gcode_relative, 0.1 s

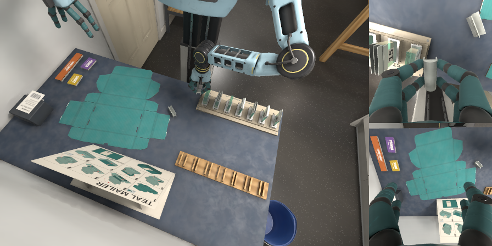R 333 -341 410, 0 0 -100, 0 100 0, 112, tips 19 -66 131, 19 66 131, -19 66 131, -19 -66 131. L 217 99 122, 0 0 -100, 24 -97 0, 17, tips 19 16 130, 19 -17 130, -19 -16 131, -19 17 130. Base. Camera 742 207 830, -41 -14 -90, -35 94 2

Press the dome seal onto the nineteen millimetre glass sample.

T2 G91 G1 X-2.0 Y10.8 Z1.6 A0.0 B-0.1 C-3.2 S2.3
